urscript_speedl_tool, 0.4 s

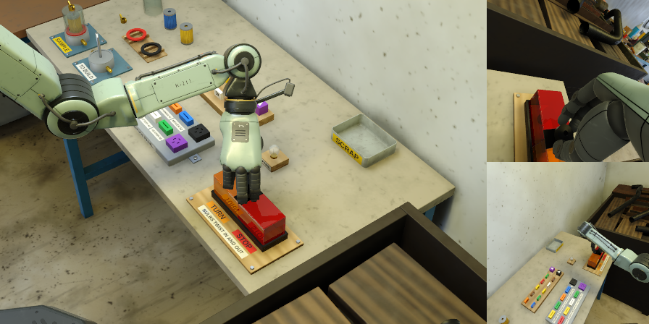R 8 1082 1021, 0 100 0, -5 0 -100, 23, tips 20 34 149, 31 76 150, 8 76 150, -13 49 79. Base. Camera 1182, 0 70 71, 100 0 0

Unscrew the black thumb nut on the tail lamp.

speedl(in_tool([0.000, 0.001, 0.001, 0.00, 0.00, -1.55]), a=5)
rq_move(242)
set_thumb([0.003, 0.038, -0.012])
set_index([-0.003, -0.024, -0.007])
set_middle([-0.001, -0.021, -0.007])
set_ring([0.000, 0.000, -0.009])
set_base([0.000, 0.000, 0.000])
